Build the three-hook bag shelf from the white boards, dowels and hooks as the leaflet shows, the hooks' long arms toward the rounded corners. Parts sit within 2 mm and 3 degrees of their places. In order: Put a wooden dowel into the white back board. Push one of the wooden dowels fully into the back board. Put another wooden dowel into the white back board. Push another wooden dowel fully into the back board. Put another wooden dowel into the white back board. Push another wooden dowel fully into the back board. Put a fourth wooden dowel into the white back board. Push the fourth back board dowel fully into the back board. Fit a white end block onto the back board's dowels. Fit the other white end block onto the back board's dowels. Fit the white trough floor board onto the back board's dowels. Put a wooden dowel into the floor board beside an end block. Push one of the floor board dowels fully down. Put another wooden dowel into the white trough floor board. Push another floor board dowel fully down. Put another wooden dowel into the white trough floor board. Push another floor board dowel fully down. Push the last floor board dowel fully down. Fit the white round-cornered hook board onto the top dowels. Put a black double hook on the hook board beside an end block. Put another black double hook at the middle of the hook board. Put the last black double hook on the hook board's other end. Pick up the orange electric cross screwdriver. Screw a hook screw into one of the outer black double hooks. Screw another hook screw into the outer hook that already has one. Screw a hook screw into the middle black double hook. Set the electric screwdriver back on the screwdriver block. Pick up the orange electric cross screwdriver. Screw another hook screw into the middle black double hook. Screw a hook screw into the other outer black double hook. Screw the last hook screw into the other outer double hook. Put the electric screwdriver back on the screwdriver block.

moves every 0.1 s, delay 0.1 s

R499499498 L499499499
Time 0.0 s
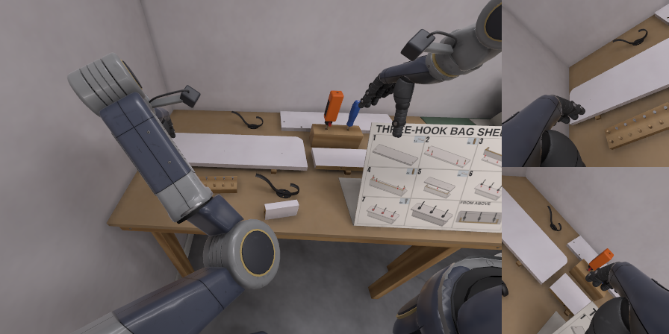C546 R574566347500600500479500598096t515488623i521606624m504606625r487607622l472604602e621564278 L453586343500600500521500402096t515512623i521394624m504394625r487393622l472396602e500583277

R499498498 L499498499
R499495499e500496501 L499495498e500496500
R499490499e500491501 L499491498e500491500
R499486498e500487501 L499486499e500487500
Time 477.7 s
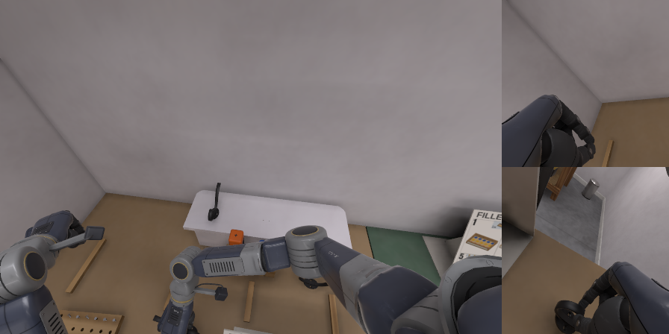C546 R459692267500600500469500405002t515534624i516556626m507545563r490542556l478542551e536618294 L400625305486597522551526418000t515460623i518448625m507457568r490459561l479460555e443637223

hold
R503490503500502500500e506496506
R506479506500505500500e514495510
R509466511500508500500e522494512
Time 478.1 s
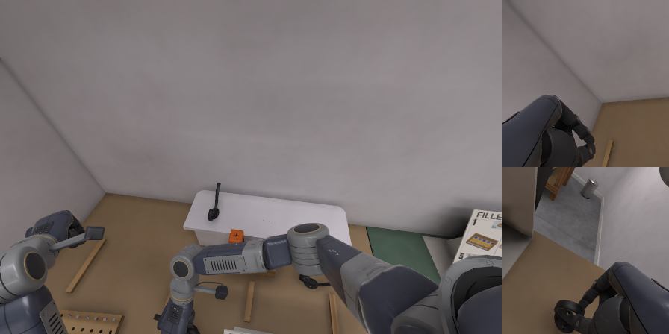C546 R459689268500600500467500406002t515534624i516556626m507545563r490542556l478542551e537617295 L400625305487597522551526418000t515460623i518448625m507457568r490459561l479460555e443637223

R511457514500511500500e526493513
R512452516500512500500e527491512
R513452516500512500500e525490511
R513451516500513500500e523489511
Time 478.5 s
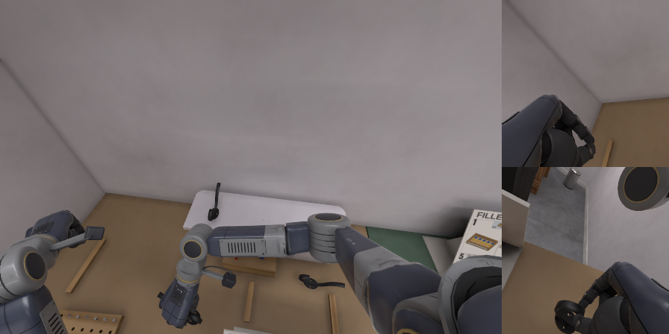C546 R463670274500600500452500412002t515534624i516556626m507545563r490542556l478542551e548615300 L400625305486597522551526418000t515460623i518448625m507457568r490459561l479460555e443638223

R512451516500513499500e521488511
R512450516500512499500e518487510
R512450516500512500500e517485510
R513452518500513500500e517484510
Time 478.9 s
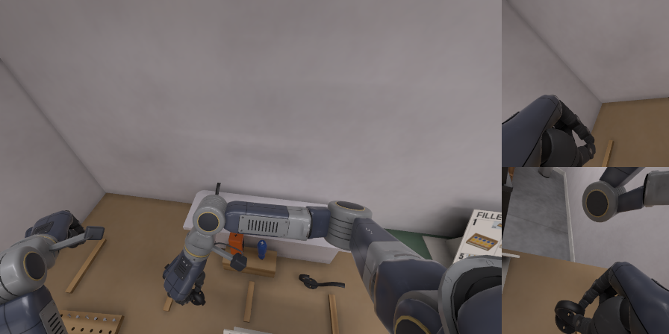C546 R469648282500600500436500423002t515534624i516556626m507545563r490542556l478542551e558609305 L400625305486597522551526418000t515460623i518448625m507457568r490459561l479460555e443637223

R515453519500514500500e516484509
R518457524500514500500e518485507
R521465529500514499500e521486504
R525479535500513499500e524491499
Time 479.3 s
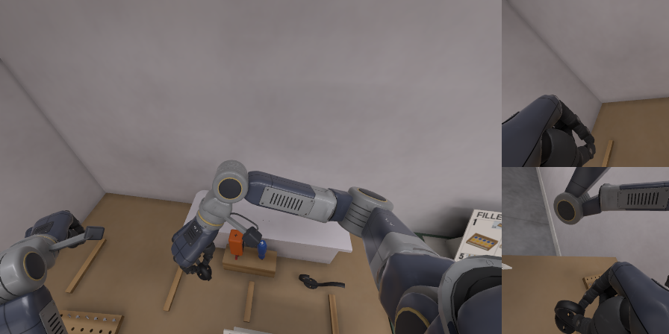C546 R475629292500600500421500439002t515534624i516556626m507545563r490542556l478542551e566603309 L400625305486597522551526418000t515460623i518448625m507457568r490459561l479460555e443637223

R528491541500511500500e527497494
R530497543500511500500e527499492
R531499544500513500500e525498491
R530500543500513500500
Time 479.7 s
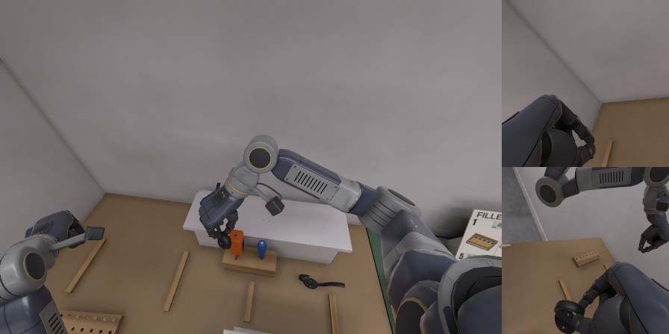C546 R487625310500600500411500454002t515534624i516556626m507545563r490542556l478542551e577600307 L400625304486597522551526418000t515460623i518448625m507457568r490459561l479460555e443637223

R530500543500513500500
R530500543500514499500
R529503542501514499500
R527512539501515500500e512501492
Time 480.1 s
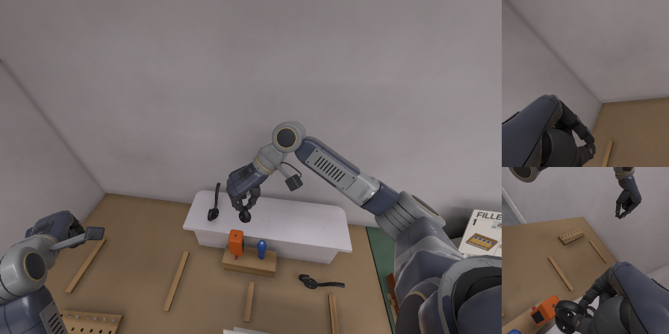C546 R500626330500600499403500474002t515534624i516556626m507545563r490542556l478542551e585600303 L400625304486597522551526418000t515460623i518448625m507457568r490459561l479460555e443637223

R525523535501516500500e510506490
R518536525501516500500e506514486
R510545513500515500500e502521482
R504548504500513500500e499523480
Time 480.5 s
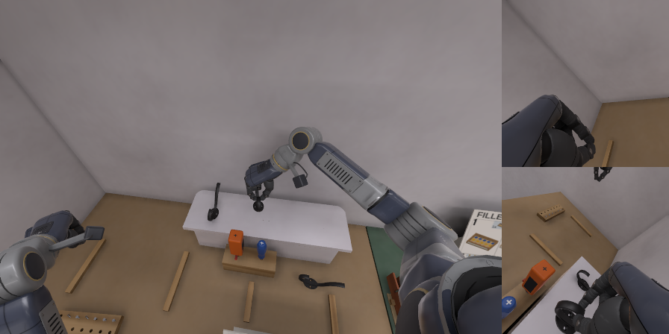C546 R509638344500600500400500497002t515534624i516556626m507545563r490542556l478542551e590603298 L400625304486597522551526418000t515460623i518448625m507457568r490459561l479460555e442637222

R500545500501511499500
R499535498501508499500
R499523498501506500500
R500511499
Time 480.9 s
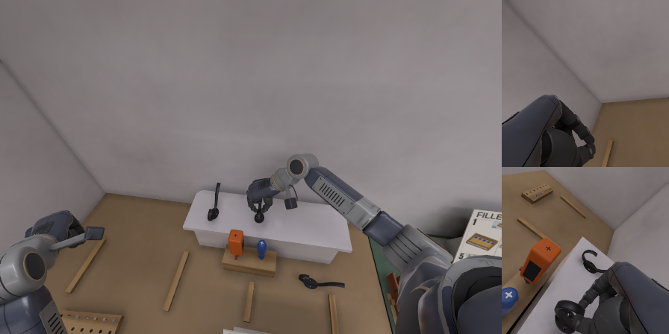C546 R510656345500600499401501512002t515534624i516556626m507545563r490542556l478542551e589612290 L400625304486597522551526418000t515460623i518448625m507457568r490459561l479460555e443637223

hold
hold
hold
hold
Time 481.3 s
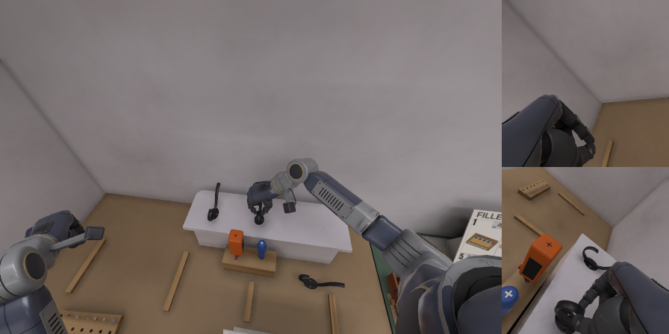C546 R510658345500600500401500514002t515534624i516556626m507545563r490542556l478542551e588614288 L400625304486597522551526418000t515460623i518448625m507457568r490459561l479460555e442637223

hold
R499498498
hold
hold
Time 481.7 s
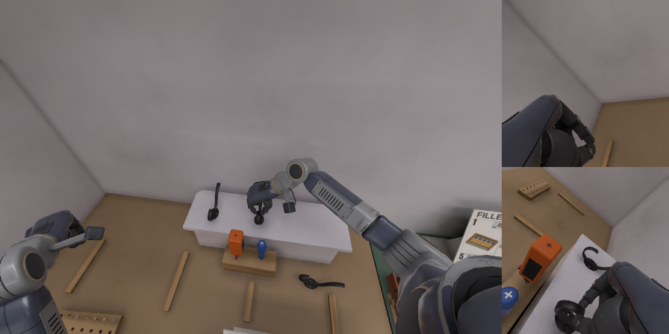C546 R509658344500600500401500514002t515534624i516556626m507545563r490542556l478542551e588614288 L400625304486597522551526418000t515460623i518448625m507457568r490459561l479460555e442637223

hold
R508501502
R516504505
R518506506
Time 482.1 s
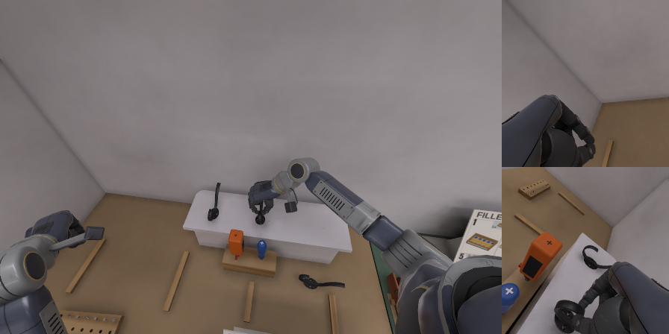C546 R512658345500600500401500514002t515534624i516556626m507545563r490542556l478542551e589614288 L400625304486597522551526418000t515460623i518448625m507457568r490459561l479460555e443637223

R516506505
R510506503
R503506500
R500505496
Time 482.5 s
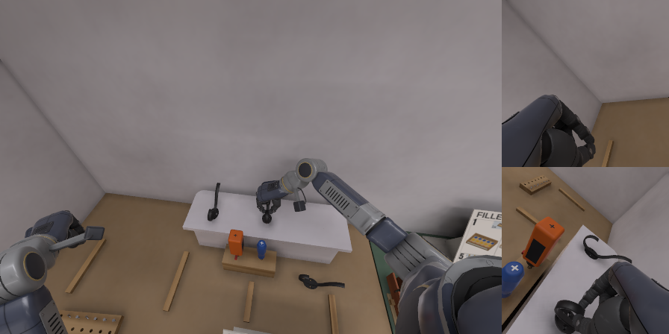C546 R517661348500600500401500514002t515534624i516556626m507545563r490542556l478542551e590614286 L400625304486597522551526418000t515460623i518448625m507457568r490459561l479460555e442637223

R499504493e502500498
R499503492
R499503493
R499504493
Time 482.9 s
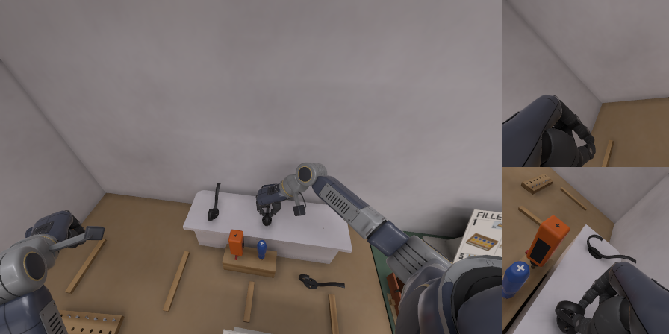C546 R517663346500600500401500514002t515534624i516556626m507545563r490542556l478542551e591615285 L400625304486597522551526418000t515460623i518448625m507457568r490459561l479460555e443637223

R499504493
hold
Li500502499
hold
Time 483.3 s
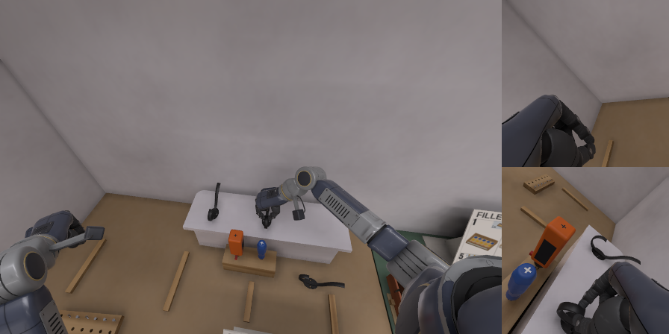C546 R516665344500600500401500514002t516534624i516556626m507545563r490542556l478542551e590616283 L400625305486597522551526418000t514459623i517448625m507457568r490459561l479460555e442637223

hold
R500497499
R500496499
hold
R499499500 Li501503499
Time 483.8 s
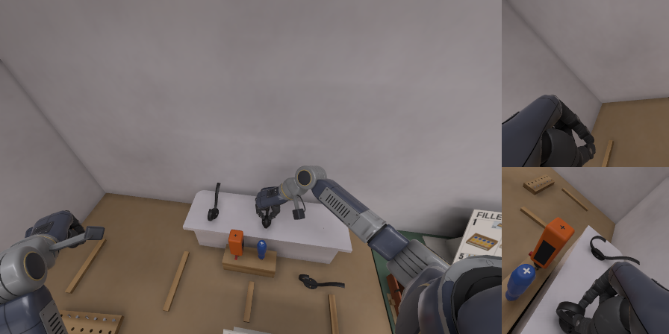C546 R516664344500600500401500514002t515534624i516556626m507545563r490542556l478542551e591616283 L400625305486597522551526418000t514459623i517448625m507457568r490459561l479460555e442637223

R499501500500499500500
R500502500
R500502499
hold
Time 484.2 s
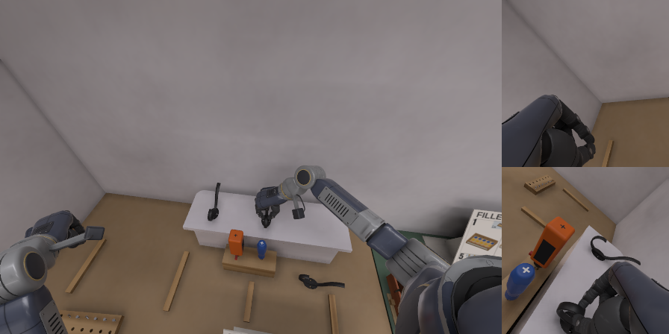C546 R516665344500600500401500513002t516534624i516556626m507545563r490542556l478542551e590616284 L400625305486597522551526418000t514459623i518448625m507457568r490459561l479460555e443637223

hold
hold
Rt500507498i501492498
Rt501500500i500499500
Rt500498500i500501500 Li500503499
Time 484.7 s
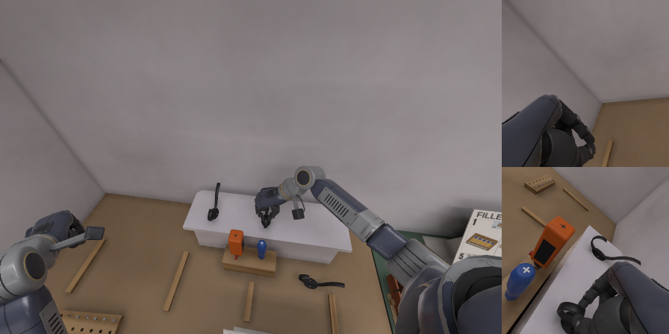C546 R516665344500600500401500513003t515533624i516557626m507545563r490542556l478542551e590616284 L400625305486597522551526418000t514459623i518448625m507457568r490459561l479460555e442637223

Rt500497500i500503500
Rt500497500i500504500
Rt500494500i499509500m500500502r500499502l500499501
Rt500496500m500498506r501497503l501497503
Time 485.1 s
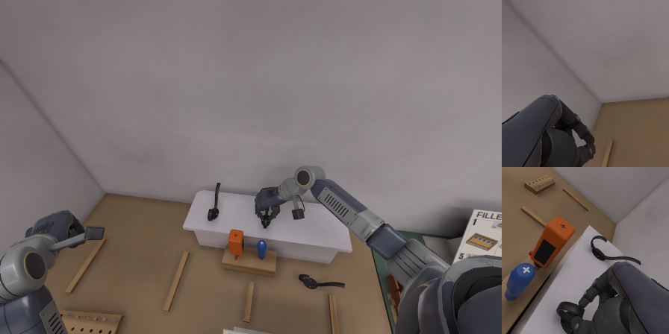C546 R516665344500600500401500513008t516530624i516560626m507545563r490542556l478542551e590616284 L400625305486597522551526418000t514459623i518448625m507457568r490459561l479460555e442637223

Rt499498500m500499504r500498506l501498505
Rm500499507r500499504
Rm500500505r500500503l500500502
Rm500500505r500500502l500501503
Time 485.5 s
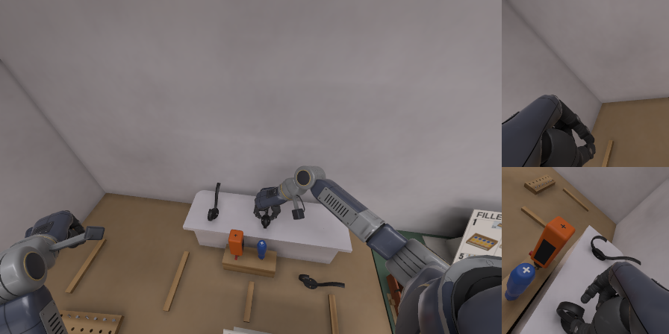C546 R516665344500600500401500513014t515527624i515567626m507544569r490540561l479539555e590616284 L400625305486597522551526418000t514459623i518448625m507457568r490459561l479460555e442637223

Rr500500502
Rm500500502r500500502
Rr500500502l500500501
Rr500500502
R500493499r500500502l500499501 L501498499500503500500t500498500i500502500m500500501
